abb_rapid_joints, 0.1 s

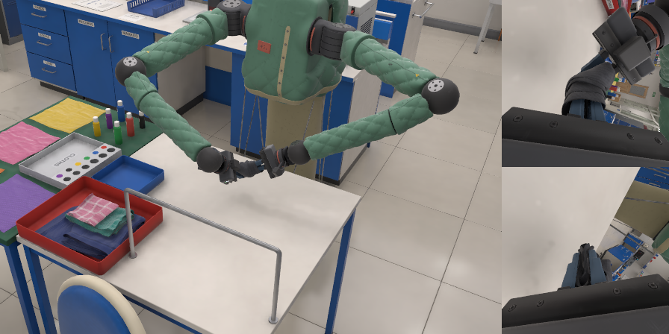R joints 81 19 -104 92 130 -81 -56, 593 106 88, -75 16 -64, -61 -54 58, 14. L joints 97 61 -132 128 154 -2 172, 587 141 118, 25 -83 -50, -5 -52 85, 6. Torso joints 726. Base. Camera 2056 918 1242, -74 -39 -56, -49 87 4
T_ROB_R: MoveAbsJ [80.5,18.8,-104.3,91.8,130.5,-80.7,-55.8], vmax, fine, tool0;
T_ROB_R: g_MoveTo 14.1;
T_ROB_L: MoveAbsJ [97.2,61.4,-132.0,128.1,154.2,-1.8,171.8], vmax, fine, tool0;
T_ROB_L: g_MoveTo 6.0;
Set_torso [725.9];
Set_base [0.0,0.0,0.0];

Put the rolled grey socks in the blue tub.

T_ROB_R: MoveAbsJ [80.8,18.8,-104.9,91.6,130.8,-80.5,-56.3], vmax, fine, tool0;
T_ROB_R: g_MoveTo 7.5;
T_ROB_L: MoveAbsJ [98.4,62.6,-133.0,128.5,154.1,-2.5,171.8], vmax, fine, tool0;
T_ROB_L: g_MoveTo 8.6;
Set_torso [726.7];
Set_base [0.0,0.1,0.0];
